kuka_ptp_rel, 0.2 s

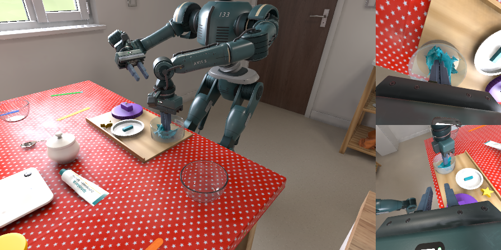R joints 55 34 -46 93 -84 68 -40, 517 -45 911, 10 82 -57, 99 -13 -1, 30. L joints 87 23 -99 60 92 -79 -134, 591 168 791, 1 1 -100, 15 -99 0, 0. Torso joints 295. Base. Camera 1056 683 1196, -65 -58 -50, -67 74 0

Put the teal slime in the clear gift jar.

R: PTP_REL {A1 0.02, A2 -0.03, A3 -0.01, A4 -0.06, A5 0.00, A6 0.01, A7 -0.02}
L: PTP_REL {A1 -0.50, A2 -0.04, A3 -0.02, A4 -0.21, A5 -0.25, A6 0.40, A7 -0.12}
L: GRIP(2.9)
